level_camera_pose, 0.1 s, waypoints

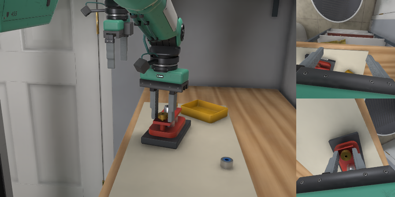R 40 299 773, 0 100 0, -90 0 44, 34. L -89 200 973, 0 100 0, 23 0 97, 110. Camera 382, 0 31 95, 100 -1 0
R510575443500600500410500544034 L478550493500600500523500597110

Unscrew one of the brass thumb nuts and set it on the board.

R510575443500600500427500568034
